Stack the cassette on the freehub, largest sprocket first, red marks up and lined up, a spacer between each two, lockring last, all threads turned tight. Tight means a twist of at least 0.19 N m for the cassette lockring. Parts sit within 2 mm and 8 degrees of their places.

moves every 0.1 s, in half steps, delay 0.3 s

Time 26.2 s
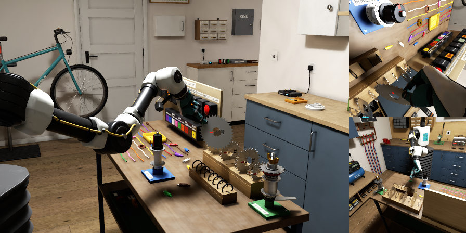C515 R526587574582556492475548584000t515543624i516553625m506545563r490543556l478542551e450581505

R405498513462504479500
R405494510464504478500
R407492506466504476500
R410494503466504476500
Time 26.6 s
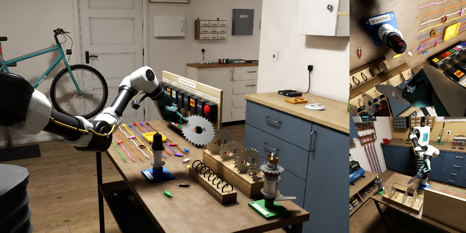C515 R506588578589539478485573567000t515543624i516553625m506545563r490543556l478542551e434582513

R412496502466504476500
R412502502466504476500
R416512504467502478500
R423528503469500481500
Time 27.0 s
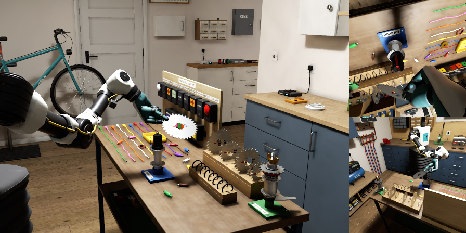C515 R488587579593519468499588548000t515543624i516553625m506545563r490543556l478542551e419582519

R444538501477500488500
R470544498487500493500
R492532496
R497518497
